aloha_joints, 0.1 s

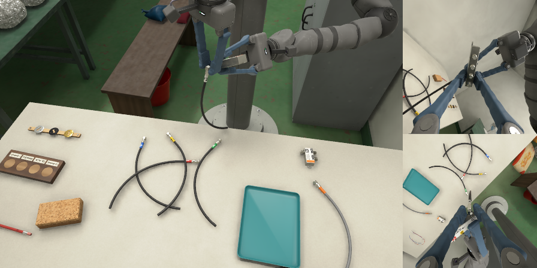R joints 93 9 -70 55 130 -139 -42, 661 -73 299, 4 -3 -100, -65 -76 0, 18. L joints 54 33 -76 106 -48 -35 -5, 635 -43 287, 73 -63 25, -55 -32 77, 16. Camera 1228 13 753, -61 -13 -78, -16 99 -4
[0.939, 0.576, -1.320, 1.847, -0.845, -0.609, -0.088, 0.13, 1.625, 0.153, -1.215, 0.955, 2.276, -2.422, -0.742, 0.14]

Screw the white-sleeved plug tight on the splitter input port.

[0.836, 0.543, -1.194, 1.837, -0.855, -0.519, 0.152, 0.00, 1.623, 0.150, -1.219, 0.948, 2.279, -2.426, -0.744, 0.14]
